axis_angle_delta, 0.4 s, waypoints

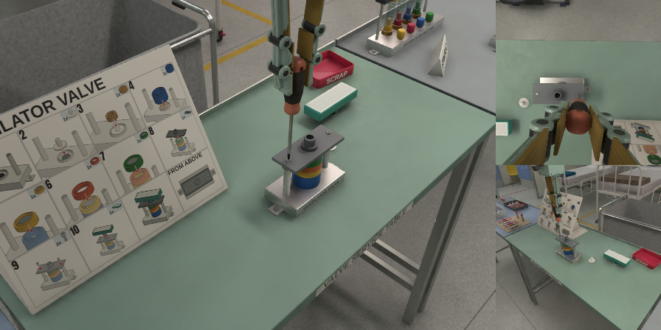R 842 489 289, 0 0 -100, 13 99 0, 31. Camera 379 1066 736, 53 -54 -66, -71 -70 0

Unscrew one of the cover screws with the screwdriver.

position: 0.1 0.2 -0.3; rotation: 0.00 -0.02 1.00 21.4; gripper: 0.0
